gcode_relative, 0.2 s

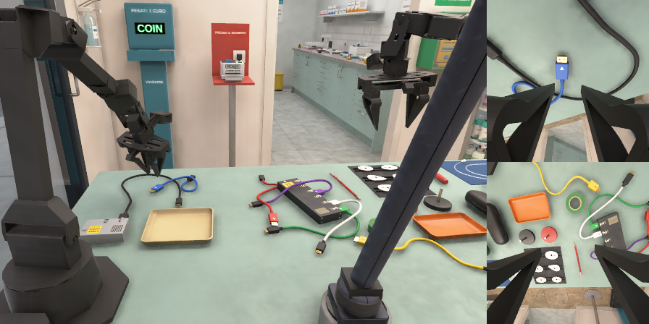R 323 -161 237, 3 -8 -100, -4 100 -9, 66. L 462 405 58, 29 -14 -95, 50 87 3, 33. Camera -354 178 426, 92 -2 -38, -2 -100 1

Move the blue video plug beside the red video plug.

T2 G91 G1 X0.1 Y-9.2 Z-19.3 A-0.3 B1.4 C0.1 S32.4
